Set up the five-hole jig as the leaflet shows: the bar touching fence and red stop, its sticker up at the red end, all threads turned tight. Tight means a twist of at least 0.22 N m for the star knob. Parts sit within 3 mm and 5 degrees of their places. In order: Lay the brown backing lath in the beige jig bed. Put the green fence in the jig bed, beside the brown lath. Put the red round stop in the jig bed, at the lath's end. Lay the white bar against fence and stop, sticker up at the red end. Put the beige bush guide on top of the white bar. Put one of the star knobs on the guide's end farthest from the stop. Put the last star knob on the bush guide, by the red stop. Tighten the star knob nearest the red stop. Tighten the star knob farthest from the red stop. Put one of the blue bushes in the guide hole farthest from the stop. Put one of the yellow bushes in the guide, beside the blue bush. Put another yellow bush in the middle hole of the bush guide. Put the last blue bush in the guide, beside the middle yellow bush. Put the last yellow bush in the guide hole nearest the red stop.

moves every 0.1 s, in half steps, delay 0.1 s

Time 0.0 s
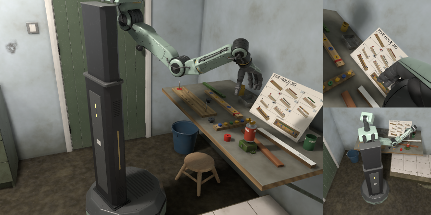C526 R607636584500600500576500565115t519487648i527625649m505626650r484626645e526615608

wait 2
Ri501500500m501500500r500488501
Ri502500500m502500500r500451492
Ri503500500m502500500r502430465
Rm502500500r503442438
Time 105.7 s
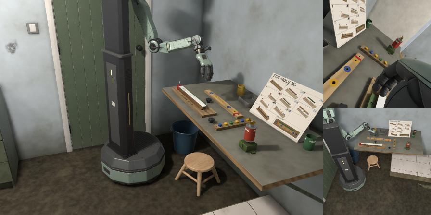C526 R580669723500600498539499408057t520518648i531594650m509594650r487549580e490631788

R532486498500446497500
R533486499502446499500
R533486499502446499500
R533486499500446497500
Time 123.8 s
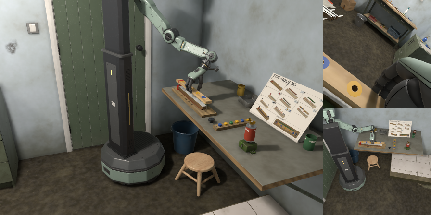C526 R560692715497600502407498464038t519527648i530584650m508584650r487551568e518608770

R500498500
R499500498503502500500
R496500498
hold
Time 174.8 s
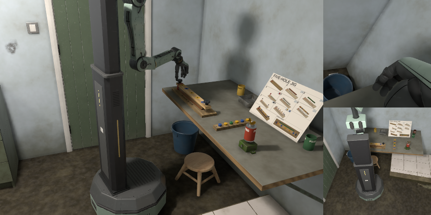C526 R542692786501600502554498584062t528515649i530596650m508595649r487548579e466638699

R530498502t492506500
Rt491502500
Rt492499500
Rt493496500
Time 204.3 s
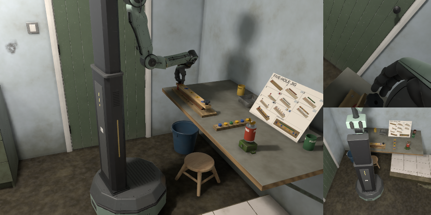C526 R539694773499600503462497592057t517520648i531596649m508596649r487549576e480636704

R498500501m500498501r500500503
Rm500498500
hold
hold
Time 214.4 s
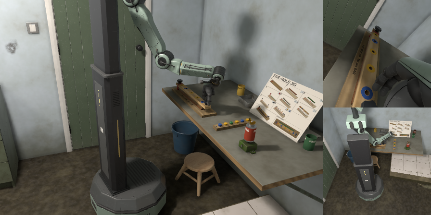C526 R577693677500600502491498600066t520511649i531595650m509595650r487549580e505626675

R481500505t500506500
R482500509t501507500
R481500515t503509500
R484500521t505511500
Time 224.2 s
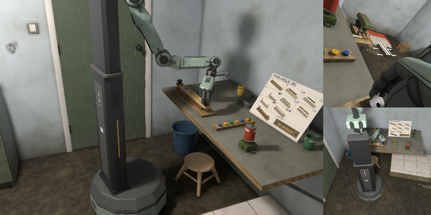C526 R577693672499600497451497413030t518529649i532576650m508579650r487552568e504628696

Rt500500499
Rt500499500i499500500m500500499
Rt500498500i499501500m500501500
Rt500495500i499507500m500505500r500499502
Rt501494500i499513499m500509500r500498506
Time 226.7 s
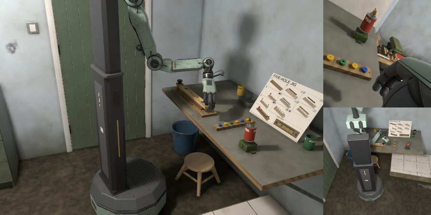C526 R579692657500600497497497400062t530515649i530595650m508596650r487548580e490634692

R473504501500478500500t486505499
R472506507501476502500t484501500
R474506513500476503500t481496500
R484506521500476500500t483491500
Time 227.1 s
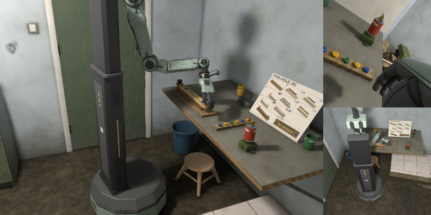C526 R576692657500600498512498401049t520527648i530595650m508596650r487548580e483636692

R493504526500476500500t490489500
R500504526499478498500t498490500
R505500522499478498500t508496501
R504500520500478500500t509499501
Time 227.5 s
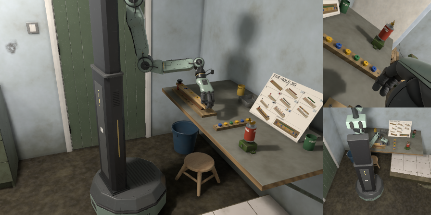C526 R575693662501600497529497404060t509516648i530595650m508596650r487548580e475637692

R509500521500480500500t511500501
R516500523500482500500t511500501
R522500521502482499500t511501500
R525500518502480499500t508503500
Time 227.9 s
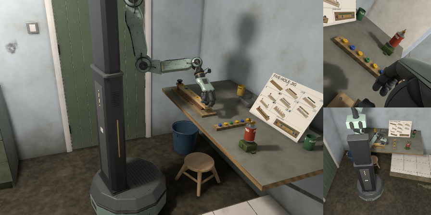C526 R576693667501600497544497410063t518514649i530595650m508596650r487548580e473638693

R526500513502480499500t507504500
R527498511502480499500t506506500
R529498507500480500500t506508500
R528500503500480500500t501506500
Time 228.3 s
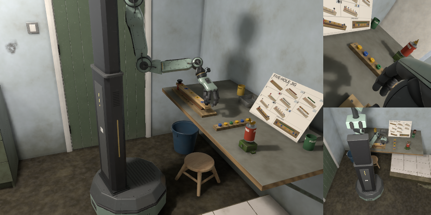C526 R582693670501600498560498420060t525516649i530595650m508596650r487548580e474638693

R526500500502480499500t499504500
R523500497502480499500t497503500
R521500494499480498500t496503500
R518500491499480498500t495502500
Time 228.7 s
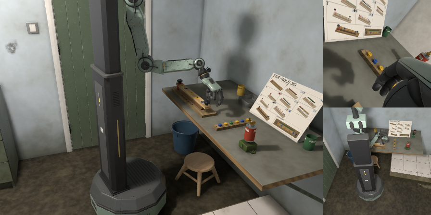C526 R587693670502600498570498429058t525518649i530595650m508596650r487548580e476637692

R516500487500480500500t495501500
R511500486500480500500t495500499
R506500485502480499500t495499499
R500502484502480499500t495498499
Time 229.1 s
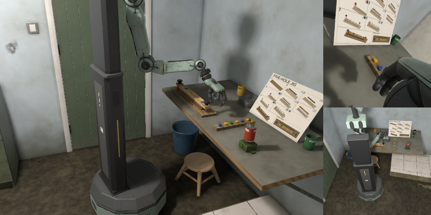C526 R591693667502600499581497442056t523520648i530595650m508596650r487548580e477637691

R496502485500480500500t494497500
R492502483498478501500t491496500
R486504483498478501500t489496500
R481504482500478500500t486494500
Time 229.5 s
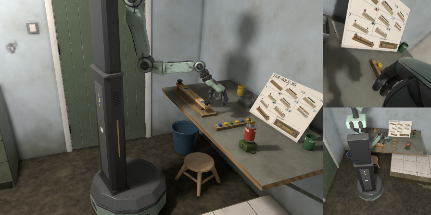C526 R591692665502600498589497454054t522522648i530595650m508596650r487548580e476637690

R485506484502476499500t490492500
R492504483500478500500t495491500
R497502493500480500500t498492500
R500500503500480500500t505500500
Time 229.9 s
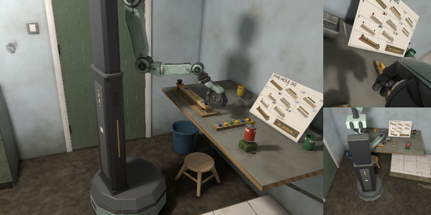C526 R589693661503600499595497470063t512514648i530595650m508596650r487548580e474637689

R500500503500488500500t506502500
R498500501500496500500t506503500
hold
R500500500
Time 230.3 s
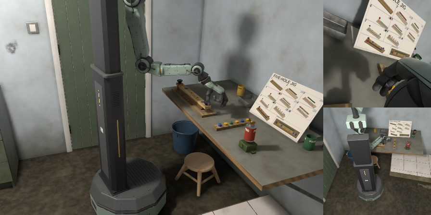C526 R589693662503600499597497475061t519516648i530595650m508596650r487548580e474637688

R497500503
R482500522
R464498542
R456498554
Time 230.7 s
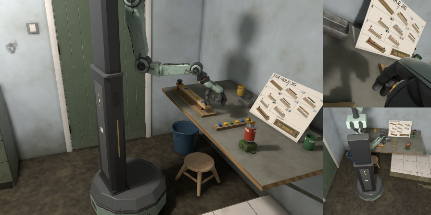C526 R586692665503600499597497475054t511523647i530595650m508596650r487548580e470638690

R457500558t509493502
R484504554t512488503
R512504544t519486504
R528502529t522494503
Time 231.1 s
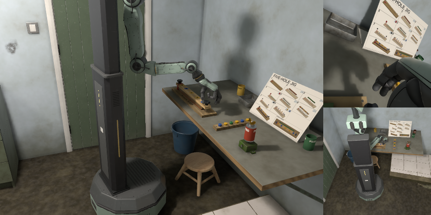C526 R582692673502600499597497476067t505510647i530595650m508596650r487548580e466638691

R531502516t525503502
R527500504t515506500
R519500495t502505500
R517498492t492504499
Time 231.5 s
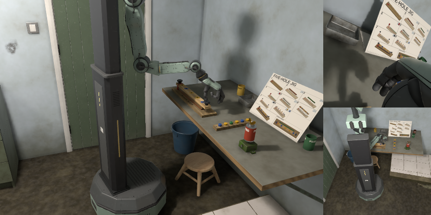C526 R588693676502600499597498475063t530514649i530595650m508596650r487548580e470638691

R517498492t490503499
R517500489
R517500483t493504500
R512500477t492505500
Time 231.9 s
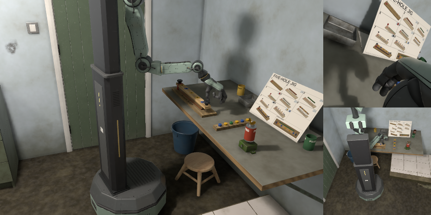C526 R591693674503600499597497475060t524516649i530595650m508596650r487548580e474637690

R504502476t492502500
R500502477t492500500
R495502478t491498500
R491502476t489496499
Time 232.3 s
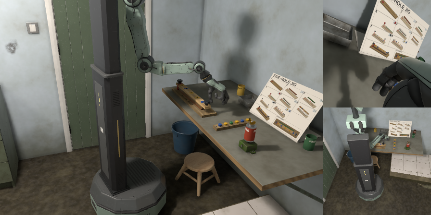C526 R593692670503600499597497474054t524522649i530595650m508596650r487548580e476637689

R485504476t489494499
R484504480t495493500
R481502487t498492500
R478502495t499491500
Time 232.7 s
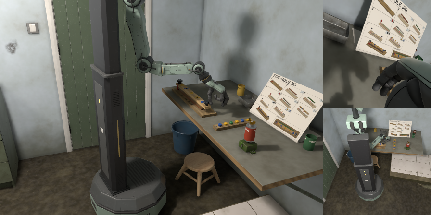C526 R591692665503600499597497475055t514522648i530595650m508596650r487548580e475637689

R475504497t502491500
R477502498t504493501
R478502502t506495501
R479502506t507496501
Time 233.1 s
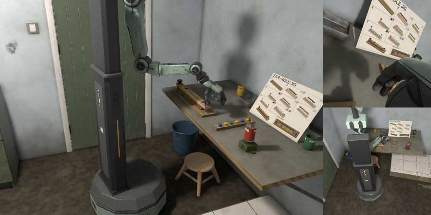C526 R587692664503600499597497475060t513516648i530595650m508596650r487548580e472638689

R478504510t508494501
R477504516t508491501
R476504522t509487501
R477504526t511484501
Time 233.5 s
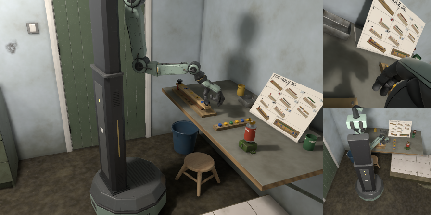C526 R583692665503600499597497476052t513524648i530595650m508596650r487548580e468638691

R481506531t513482501
R488506533t516481501
R494504533t519485500
R504500527t512496499
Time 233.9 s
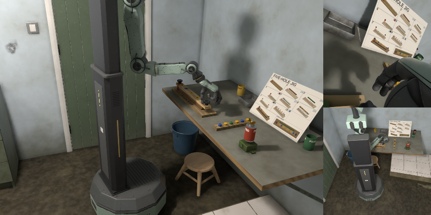C526 R581693671503600499597497476071t526506649i530595650m508596650r487548580e465638691

R508500519t500505500
R512500511t492510500
R512500511t491510500
R508500519
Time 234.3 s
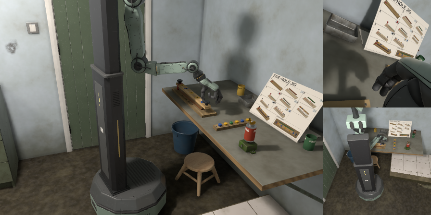C526 R583693674503600499597497475065t524512649i530595650m508596650r487548580e466638692

R503500523t497505500
R504500517
R503500507t499501500
hold
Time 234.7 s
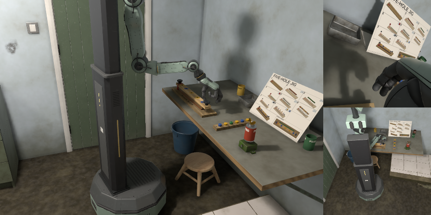C526 R584693678503600499597497475060t519517648i530595650m508596650r487548580e467638692

hold
hold
hold
R482500497
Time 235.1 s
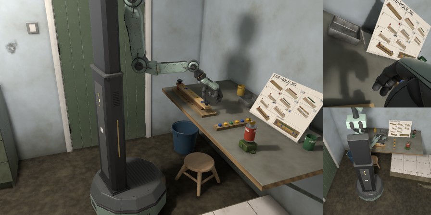C526 R584693678503600499597497475060t519517648i530595650m508596650r487548580e467638692

R464500488
R464500475
R474498467500496500500
R487500477500480500500
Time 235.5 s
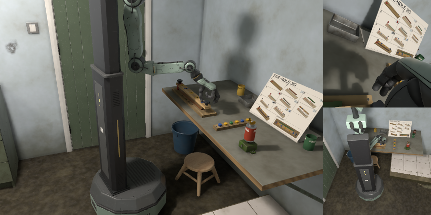C526 R578693674503600499597497476060t519517648i530595650m508596650r487548580e462639692

R497502493500460500500
R502502499500452500500
R502500499500450500500
R500500500500446500500
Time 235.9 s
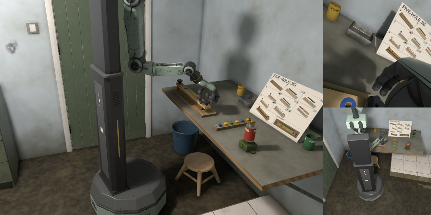C526 R577693672503600500599497510060t519517648i530595650m508596650r487548580e464639691

R500500500500444500500
R499502498500442503500
R502502499500436503500
R502502499501430502500
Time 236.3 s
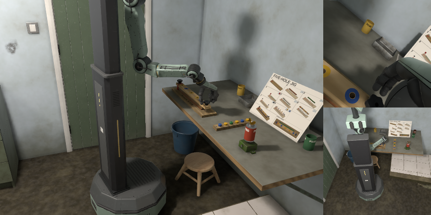C526 R577693672502600501588497547060t519517648i530595650m508596650r487548580e471638688

R502502499500424500500
R500502500500418500500
R500502500500416503500
R500502500500416503500
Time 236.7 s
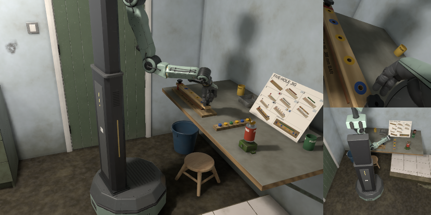C526 R577694672502600502539497592060t519517648i530595650m508596650r487548580e491632678

R500502500500416503500
R500500500500428503500t500502500i500498500m500498500
R500498500500460503500t500505500i500495500m500495500
R498500501500488503500
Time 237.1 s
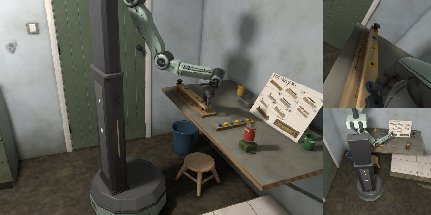C526 R577694672500600503491497600056t519519648i530593650m508594650r487548580e506625673

R498500501t500504500i500495500m500495500
R500498500500500500500t500503500i500495500m500495500
R500500500t500503500i500495500m500495500
Rt500503500i500495500m500495500
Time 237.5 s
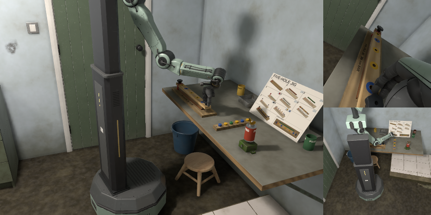C526 R577694672500600503490497599045t519523648i530587650m508587650r487548580e507625673

Rt500504500i500495500m500495500
Rt500504500i500495500m500495500
Rt500504500i500495500m500495500
Rt500499500i500495500m500495500
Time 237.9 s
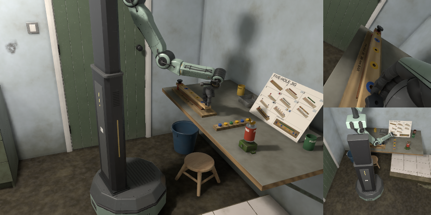C526 R577694672500600503490497599037t519526649i530582650m508582650r487548580e507625673

Ri501500500m500495500
Ri500501500m500495500
Rt500503500i500497500m500499500
Rt501515497i499491498m500495497r500501498
Rt502521496i499489497m500492496r500500496
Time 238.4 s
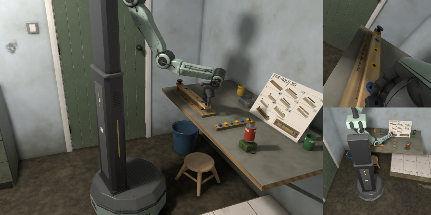C526 R577694673500600503490497599034t519525649i531580650m508577650r487548580e507625673

Rt502523495i498488497m499490496
Ri498488497m499490496r500500496
Rt503524494i498487496m499489496r500500497
Rt504527492i498485495m500487495r500500497
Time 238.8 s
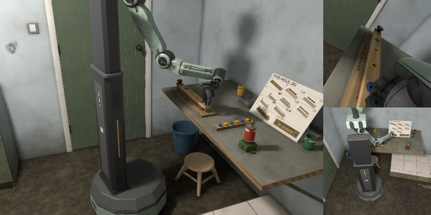C526 R577694672500600503490497599031t518528648i531579650m508577649r487548575e507625673

Rt505531491i498484495m500486494r500501497
R500500500500510500500i497484495r500501497
R499500498500542500500r500501497
R499500498500572500500r500501497
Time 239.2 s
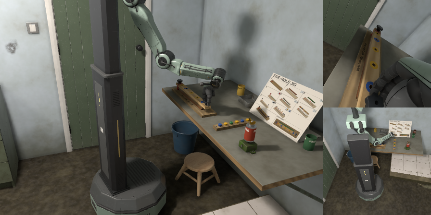C526 R577694672500600503493497600030t518528648i531578650m508576649r487549571e506625673

R500500500500584500500
R500500500499576498500
R500500500500544497500t509531491r499502499
hold
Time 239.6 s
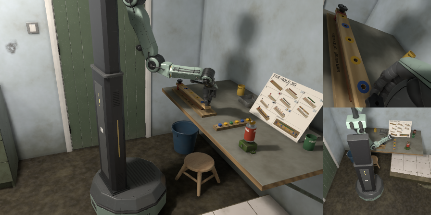C526 R577694672501600502549498587030t515528648i531578650m508577649r487550568e488634679

hold
R501500502500536500500t510532490
R501500502500572500500
R500500503500578500500
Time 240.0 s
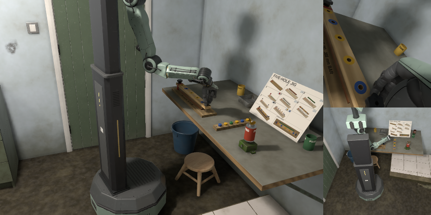C526 R577694672501600502560498580030t516528648i531578650m508576649r486552568e485635681

R500500503499574498500
R500500503499570498500t511532490
R500500503500562500500
R500500503502556499500
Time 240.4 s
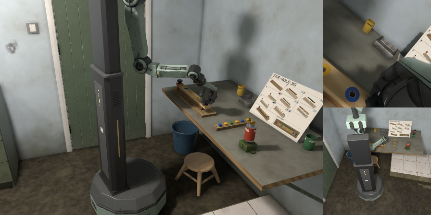C526 R577694672502600501593498537030t516528648i531578650m508577649r486552568e470638688

R500500503499554498500
R501500504499540498500
R501500504499520498500t512532490
hold
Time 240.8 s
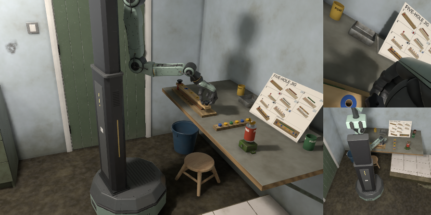C526 R577694672503600500600497500030t516528648i531578650m508577649r486552568e463639692

R501500504500502500500
hold
R501500504500514500500
R501500504500534500500t513532489i497484494m499486494
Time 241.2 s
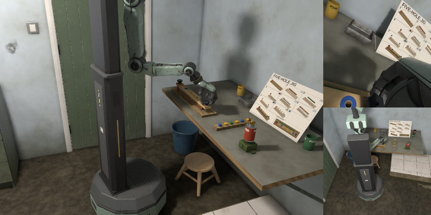C526 R577694672503600500600497498030t516528648i531578650m508577649r486552568e462639692

R501500504500548500500
R501500504500552500500
R502500506500552500500
R504500505500552500500
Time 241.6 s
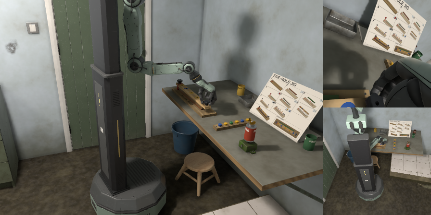C526 R577694672502600499595498469030t517528648i530578650m508577649r486552568e461639692

R504500505500552500500
R504500505500554500500
R504500505500560500500
R504500505500564500500t513532490i498483495
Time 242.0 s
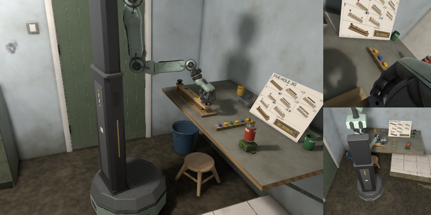C526 R576694672502600499572498431030t517528648i530578650m508577649r486552568e465638693

R505500506500552500500
R507498505498528501500
hold
hold
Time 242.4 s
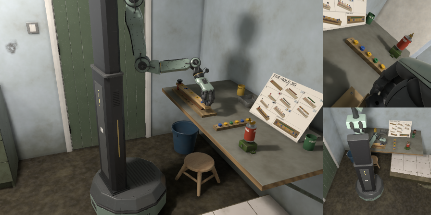C526 R576694672501600497549497413030t518528648i531578650m508577649r486552568e471638693

R507500505502536499500
R507500505502570499500
R508500504500584500500
R508500504500590503500
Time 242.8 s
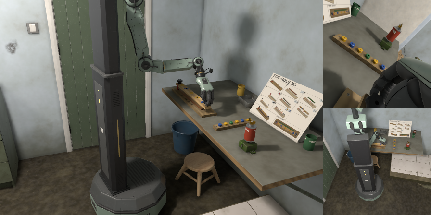C526 R576694672501600498526498403030t519528648i531579650m508577649r486552568e478637694

R508500504500592503500
R508500501500588500500
R508500501500560500500
R508500501501526502500
